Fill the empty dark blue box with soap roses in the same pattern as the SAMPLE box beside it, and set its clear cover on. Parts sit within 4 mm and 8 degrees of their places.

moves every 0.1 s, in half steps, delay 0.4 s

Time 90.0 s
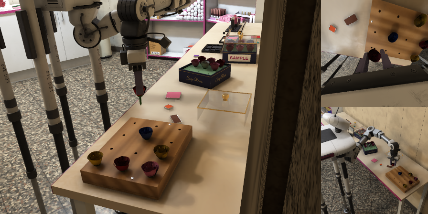C526 R481587464500600500509500400033e510533549

R562500597502500499497e469498606
R562500597500500500497e464506601
R562500597500500500497
R564502598501500502497
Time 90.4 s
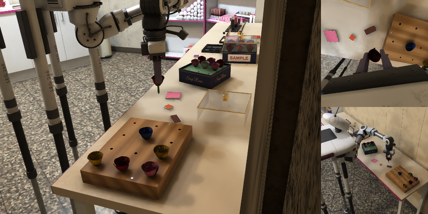C526 R494587484500600499509499400032e508535573

R564500598503500501497
R564500598502498499497
R562500597502498499497
R562500597500500500497
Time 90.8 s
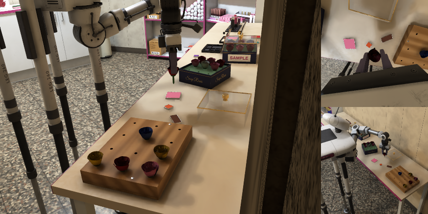C526 R507587503500600499509499400032e500538593

R562500597500500500497
R562500597502500499497e454498548
R562500597502500499497e455490541
R561500595502500499497
